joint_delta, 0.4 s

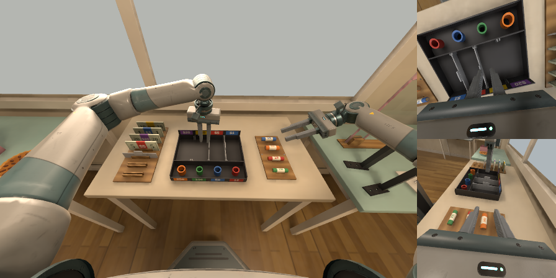R joints 60 65 -64 78 -41 78 -89, 600 -366 121, 1 87 -50, 100 -1 0, 44. L joints 83 18 -82 97 83 -96 70, 590 17 100, 0 0 -100, 15 99 0, 22. Torso joints 680. Base. Head 0 47. Camera 136 -3 585, 68 0 -73, 0 -100 0

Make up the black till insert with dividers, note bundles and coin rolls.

R500500500500500500500500 L516599500575526502276500 B500500500
